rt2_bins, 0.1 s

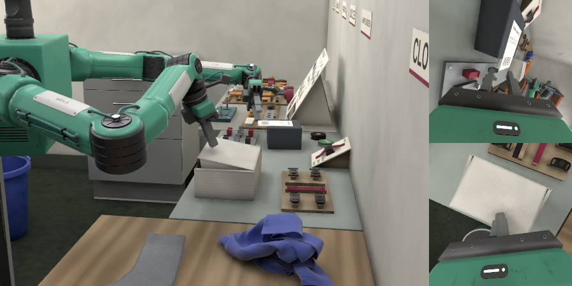R 568 -142 125, 35 14 -93, 37 -93 0, 0. L 744 322 93, 4 -86 -50, 5 -50 86, 30. Base. Camera 512 -1534 513, 4 96 -27, 100 -4 0

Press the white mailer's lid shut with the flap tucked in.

0 127 128 126 128 128 128 255 128 128 128 128 128 128 186 128 128 128
